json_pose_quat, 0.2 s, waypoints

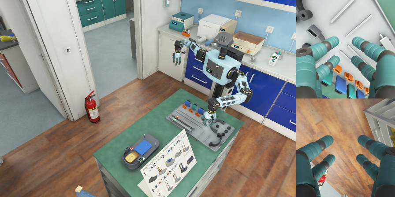R 252 -400 175, 0 0 -100, 26 97 0, 37, tips 19 -26 131, 19 27 131, -19 27 131, -19 -27 131. L 557 391 126, 0 0 -100, 87 -48 0, 19, tips 19 18 131, 19 -18 131, -19 -18 131, -19 18 131. Base. Camera 1494 1001 1314, -39 -63 -67, -85 53 -1
{"right": {"position": [0.252, -0.400, 0.175], "rotation": [0.001, -0.131, -0.991, 0.000], "gripper": 0.037, "thumb": [0.019, -0.026, 0.131], "index": [0.019, 0.027, 0.131], "middle": [-0.019, 0.027, 0.131], "ring": [-0.019, -0.027, 0.131]}, "left": {"position": [0.557, 0.391, 0.126], "rotation": [0.002, 0.862, 0.508, -0.002], "gripper": 0.019, "thumb": [0.019, 0.018, 0.131], "index": [0.019, -0.018, 0.131], "middle": [-0.019, -0.018, 0.131], "ring": [-0.019, 0.018, 0.131]}, "base": [0.000, 0.000, 0.000]}

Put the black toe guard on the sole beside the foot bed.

{"right": {"thumb": [0.019, -0.027, 0.131]}, "left": {"position": [0.549, 0.458, 0.111], "rotation": [-0.001, 0.944, 0.330, 0.001], "gripper": 0.013, "thumb": [0.019, 0.013, 0.130], "index": [0.019, -0.012, 0.129], "middle": [-0.019, -0.012, 0.129], "ring": [-0.019, 0.013, 0.129]}}
